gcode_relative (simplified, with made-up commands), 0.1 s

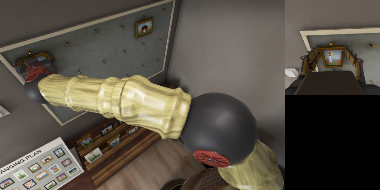R 887 336 674, 97 -2 -26, -2 -100 1, 89. Base. Camera 257 293 1037, 49 -39 -78, -62 -79 1

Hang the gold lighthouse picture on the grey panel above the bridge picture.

G91 G1 X0.2 Y-0.1 Z-0.4 A-0.4 B0.3 C0.1 S101.2
